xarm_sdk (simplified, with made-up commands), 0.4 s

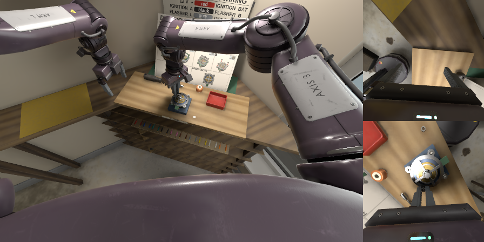R 592 -19 75, 0 0 -100, -61 79 0, 9. L 625 248 113, 0 0 -100, 92 -39 0, 110. Base. Camera 125 -5 590, 50 -5 -86, -9 -100 0
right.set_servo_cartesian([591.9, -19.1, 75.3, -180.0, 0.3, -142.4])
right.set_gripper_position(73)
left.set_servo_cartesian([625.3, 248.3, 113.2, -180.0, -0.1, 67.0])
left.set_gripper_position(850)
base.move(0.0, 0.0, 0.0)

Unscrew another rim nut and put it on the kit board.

right.set_servo_cartesian([591.9, -19.0, 75.6, -180.0, 0.2, -125.4])
right.set_gripper_position(1)
left.set_servo_cartesian([625.3, 248.4, 113.1, -180.0, -0.1, 67.0])
